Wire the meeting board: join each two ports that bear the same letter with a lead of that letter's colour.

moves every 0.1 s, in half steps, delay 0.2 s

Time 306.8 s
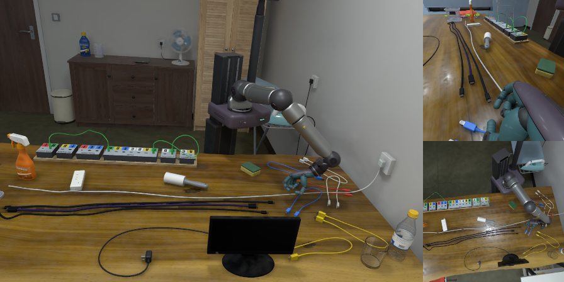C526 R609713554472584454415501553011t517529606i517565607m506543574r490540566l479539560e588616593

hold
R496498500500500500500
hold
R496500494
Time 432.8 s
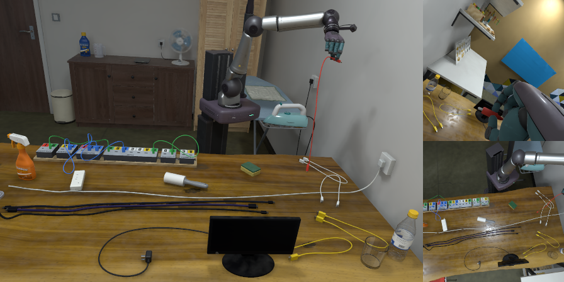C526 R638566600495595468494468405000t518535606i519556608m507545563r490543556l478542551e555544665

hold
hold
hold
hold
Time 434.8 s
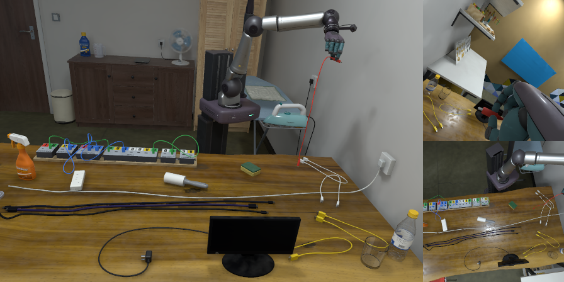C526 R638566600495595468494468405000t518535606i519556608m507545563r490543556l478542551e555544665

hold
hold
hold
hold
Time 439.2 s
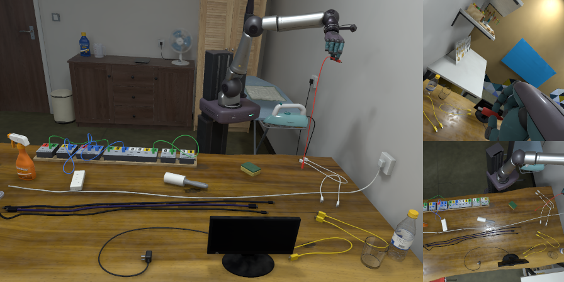C526 R638566600495595468494468405000t518535606i519556608m507545563r490543556l478542551e555544665

hold
hold
hold
hold
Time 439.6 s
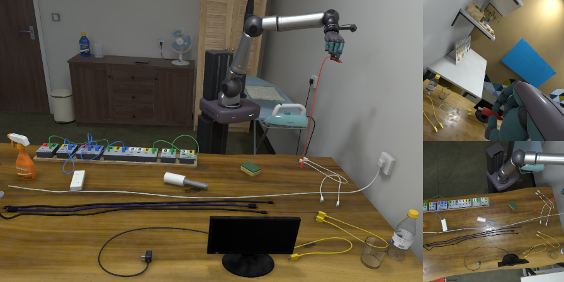C526 R638566600495595468494468405000t518535606i519556608m507545563r490543556l478542551e555544665

hold
hold
hold
hold
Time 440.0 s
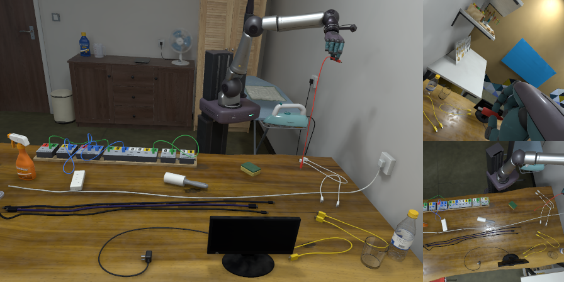C526 R638566600495595468494468405000t518535606i519556608m507545563r490543556l478542551e555544665

hold
hold
hold
hold
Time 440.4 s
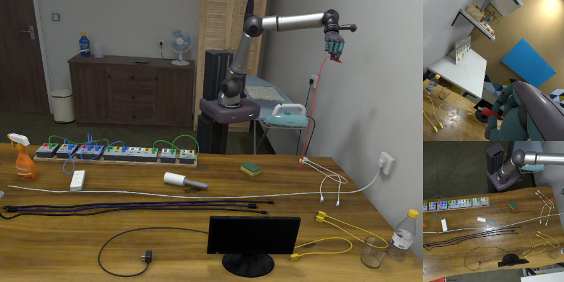C526 R638566600495595468494468405000t518535606i519556608m507545563r490543556l478542551e555544665

hold
hold
hold
hold
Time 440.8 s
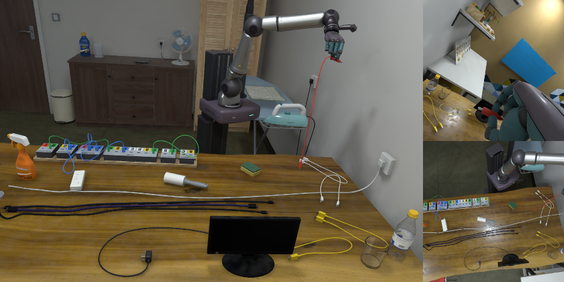C526 R638566600495595468494468405000t518535606i519556608m507545563r490543556l478542551e555544665

hold
hold
hold
hold
hold
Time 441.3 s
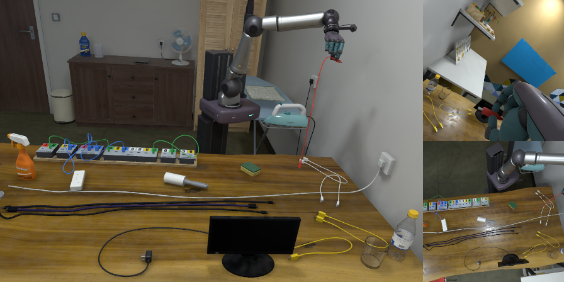C526 R638566600495595468494468405000t518535606i519556608m507545563r490543556l478542551e555544665

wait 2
R488492503498504502500
R474486503496508502500
R444478509492520504500t501510495i503488492
R415474513488530509500
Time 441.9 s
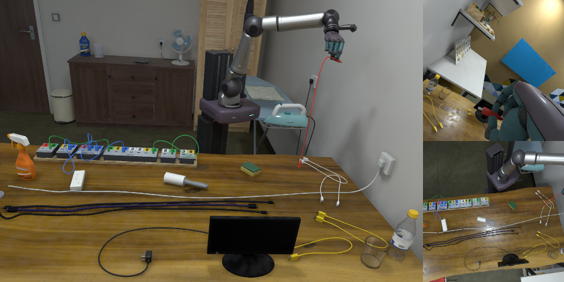C526 R637566600494595468493468406000t518535606i519556608m507545563r490543556l478542551e555544665

R380472512485540513500
R360476506483544517500
R347482492483542521500t500510496
R345486480487540523500i502489493
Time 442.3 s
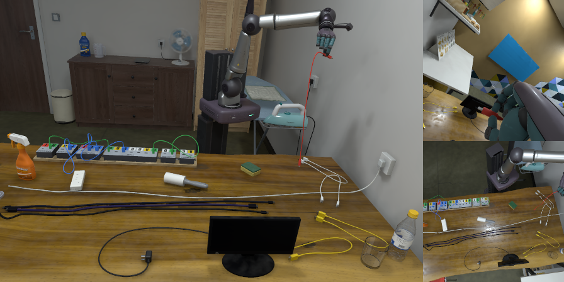C526 R621562601483591463478460411000t518535606i519556608m507545563r490543556l478542551e549541671

R346490470491536525500
R348494464493534524500
R348496458495530524500
R347498456497528524500t504510494i495492494
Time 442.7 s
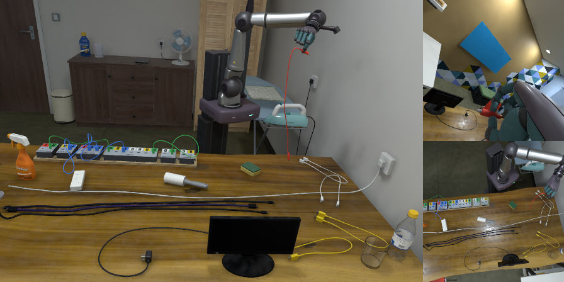C526 R594559598462585463464449421000t516535607i525554608m507545563r490543556l478542551e541540679

R347498454501526524500
R349498452503524524500
R349498450505522524500
R349498448507520522500t503509495i499491494
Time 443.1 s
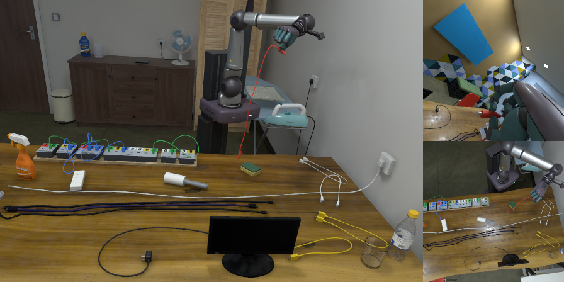C526 R563559589442577471459443429000t517535606i522555608m507545563r490543556l478542551e537539684

R349500448511518521500t503510495i499490493
R349500448511518519500
R351504448513516519500t502511495
R349504448515516517500
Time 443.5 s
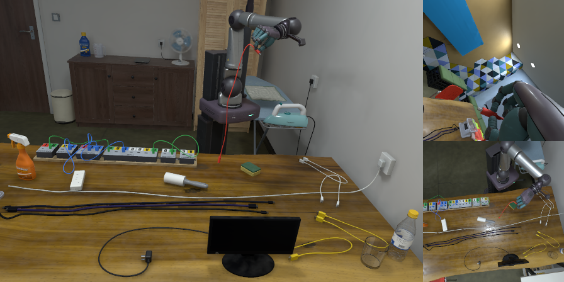C526 R540558581431570482458441430000t518534606i523555608m507545563r490543556l478542551e536539685

R349508450519516515500
R347512454519514515500
R348520460521514513500
R346526466521514511500t504511495i497490493
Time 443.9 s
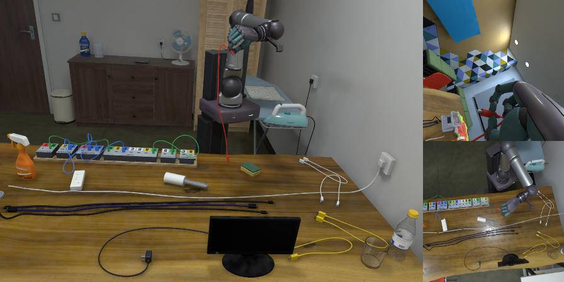C526 R510560572423563498457445429000t518535606i524554608m507545563r490543556l478542551e537540680

R346534472523512509500
R347540478522512507500
R349550488522512505500i501491494
R352558496522510503500
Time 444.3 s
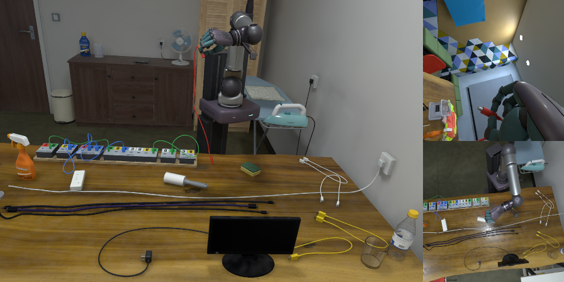C526 R486564567420558511454452426000t520535606i519555608m507545563r490543556l478542551e537541671

R356566504522510501500
R358574512522510499500
R363580519520510497500
R369586527520508497500
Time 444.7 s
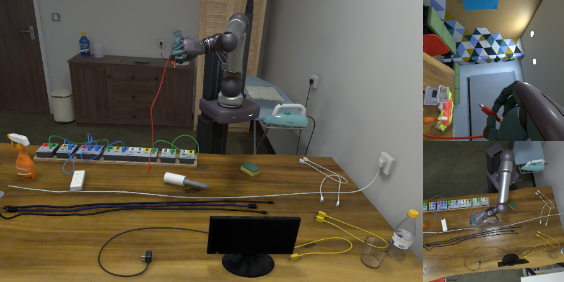C526 R460574567420555525449462423000t520535606i519555608m507545563r490543556l478542551e534543661

R376592537518508495500
R384594542516506495500
R404584541512506495500
R428566536510504497500
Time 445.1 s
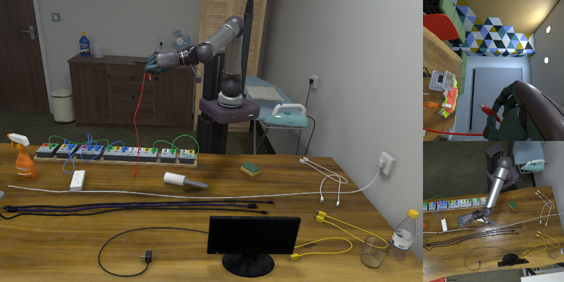C526 R437590572423553537444473422000t520535606i519555608m507545563r490543556l478542551e528546652

R459540524
hold
Rt500510495
hold
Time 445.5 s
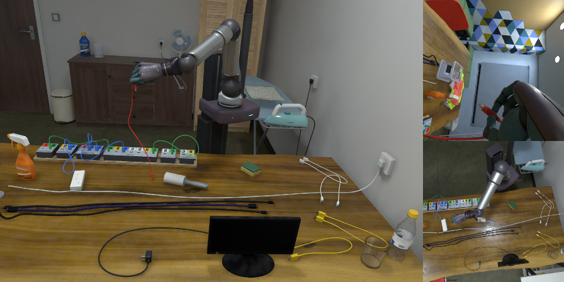C526 R424601577425552541442478422000t520535606i519555608m507545563r490543556l478542551e524548649

hold
hold
hold
hold
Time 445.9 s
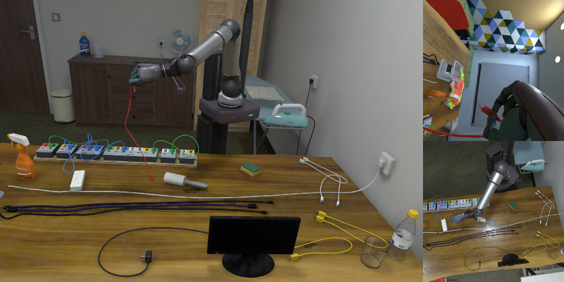C526 R424601578425552541442478422000t520535606i519555608m507545563r490543556l478542551e525548649

R504498504
hold
hold
hold
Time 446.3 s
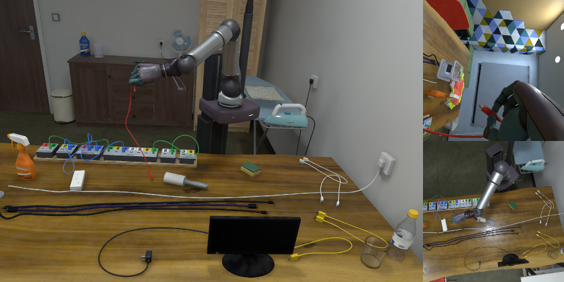C526 R425601578425552541442478422000t520535606i519555608m507545563r490543556l478542551e525548649

hold
hold
B497496500
B491486500
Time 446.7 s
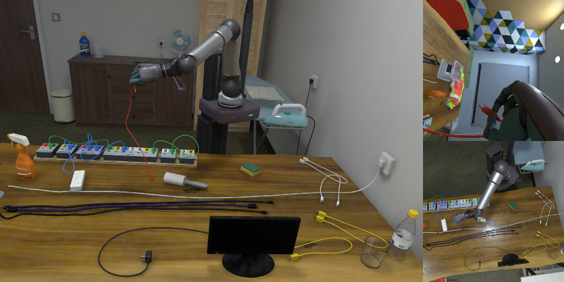C526 R425601578425552541442478422000t520535606i519555608m507545563r490543556l478542551e525548649

B483472500
Rt499510495i502490494 B476461500
B474458500
B477463500
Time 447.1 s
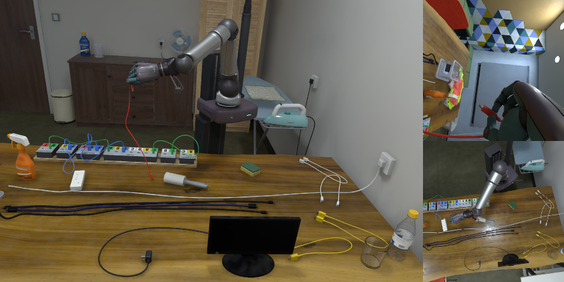C526 R414601578425552541442478422000t520535606i519555608m507545563r490543556l478542551e513548650

B484475500
hold
hold
hold
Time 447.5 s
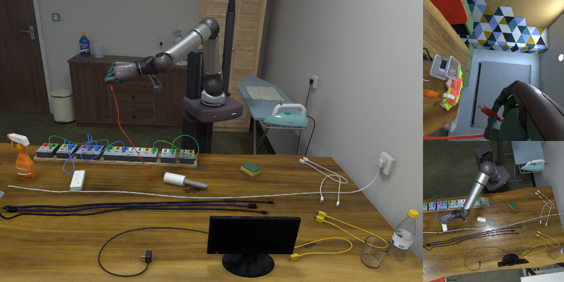C526 R398601578425552541442478422000t519535606i519555608m507545563r490543556l478542551e500548650

hold
hold
hold
hold
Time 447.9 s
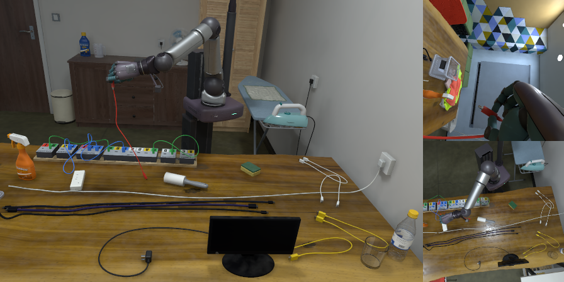C526 R401601578425552541442478422000t519535606i519555608m507545563r490543556l478542551e500548650

hold
hold
hold
hold
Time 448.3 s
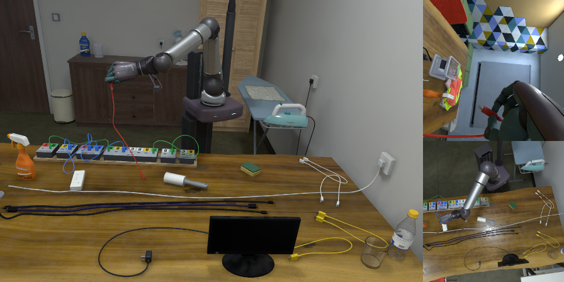C526 R400601578425552541442478422000t519535606i519555608m507545563r490543556l478542551e500548650

R483518513502502500500
R461542526504502498500
R436574543506504498500
R421594556508504496500
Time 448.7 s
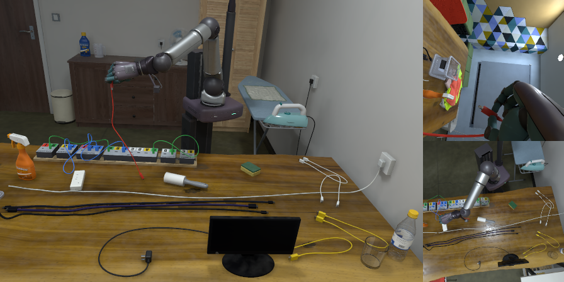C526 R399602579425552542441478422000t519535606i519555608m507545563r490543556l478542551e499549649

R417606567508504496500
R418612573508504496500
R422612572508504496500
R426614574
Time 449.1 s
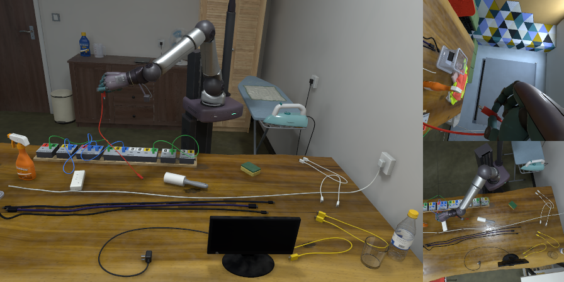C526 R385619589428551546439483423000t519535606i519555608m507545563r490543556l478542551e492553643

R426614574506502498500
R428616574506502496500
R428616574506504496500
R428614572506504496500
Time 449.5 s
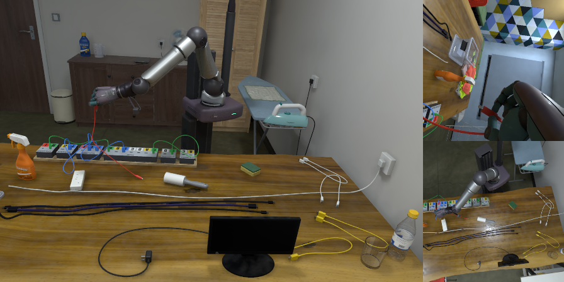C526 R372640602430551550437488423000t519535606i519555608m507545563r490543556l478542551e483562635

R428616572506504498500e415570483
R430616572506502498500
R430618572506502496500
R432618570506502496500
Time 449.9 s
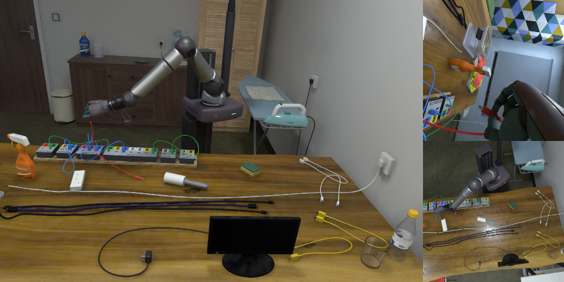C526 R359660614432550554435493425000t518535606i519555608m507545563r490543556l478542551e468574631

R433620566506502496500
R435622564504502496500e417600514
R443618557504502498500e425600520
R453608549504502498500e437596519
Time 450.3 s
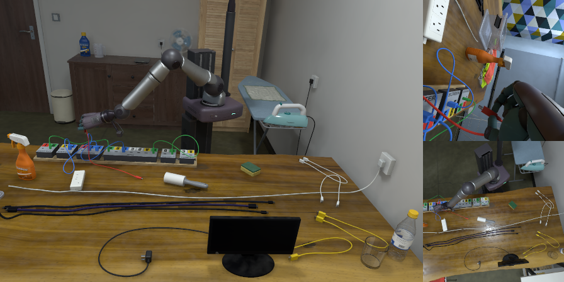C526 R346682626435550557433497425000t518535606i519556608m507545563r490543556l478542551e454591631

R470582532
R485554517
R496528506500500500500
hold
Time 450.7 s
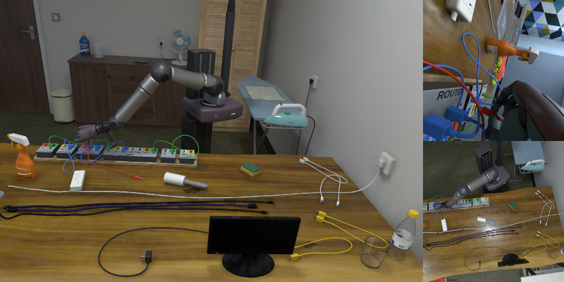C526 R338700634436550559432500426000t518535606i519556608m507545563r490543556l478542551e445604634

hold
hold
hold
hold
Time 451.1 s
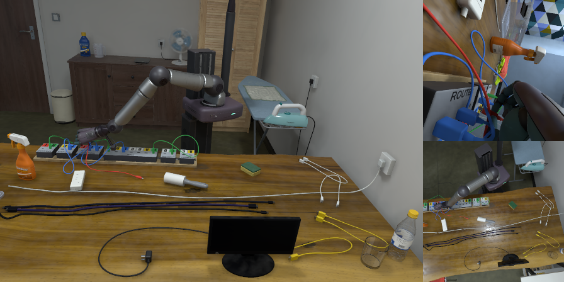C526 R338702635436550559432500426000t517535606i519556608m507545563r490543556l478542551e445606634

hold
hold
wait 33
R498508502502500502500
R496514504504500506500
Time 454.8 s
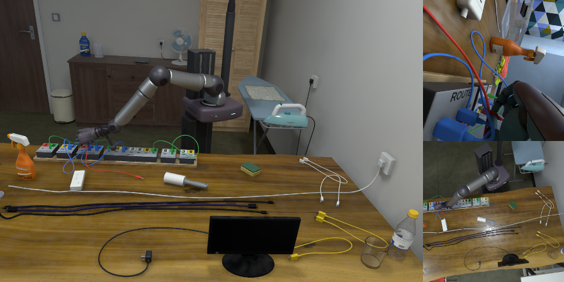C526 R338702635436550559432500426000t517535606i519556608m507545563r490543556l478542551e445606634

R496518506506500506500
R498514504506500506500
R498508504
R500506502
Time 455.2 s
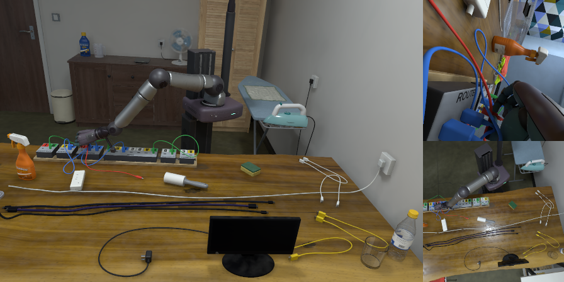C526 R337704635435546560432501426000t517535606i519556608m507545563r490543556l478542551e444609633

hold
hold
hold
hold
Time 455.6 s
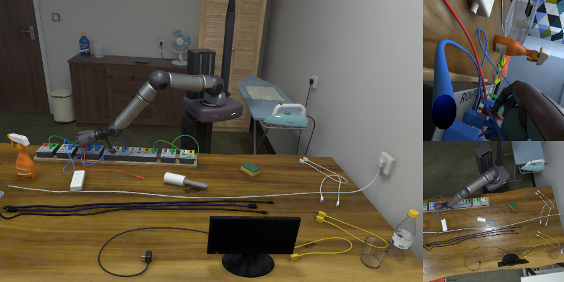C526 R337705635435546560432501426000t517535606i519556608m507545563r490543556l478542551e444610633

hold
R502504504498500502500
R504506504496500504500
R504510504496500504500
R504512504
R502512504
R502510502
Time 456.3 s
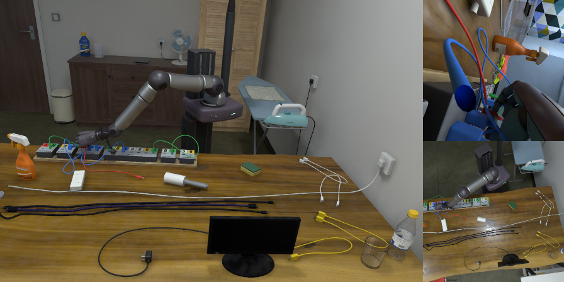C526 R337706636434546560433499426000t517535606i519556608m507545563r490543556l478542551e444611633

R504508502
R504510502
hold
R504508502
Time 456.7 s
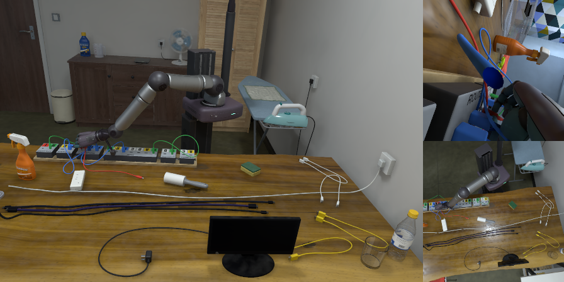C526 R337707636434546559433498426000t517535606i519556608m507545563r490543556l478542551e444612633

hold
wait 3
R510506495t503516491i504484490
R516508491t504522486i505479484
R518510493
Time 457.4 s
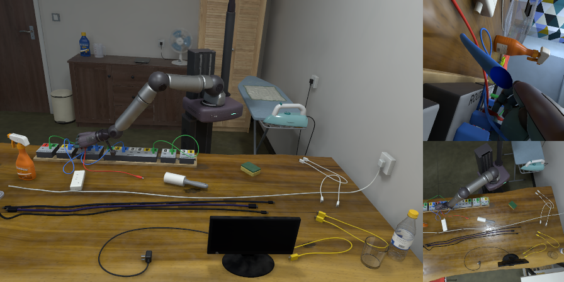C526 R337707636434546559433498426000t517535606i519556608m507545563r490543556l478542551e443612633

Rt504522485
R510512495i505478483
R506514494
R508514496
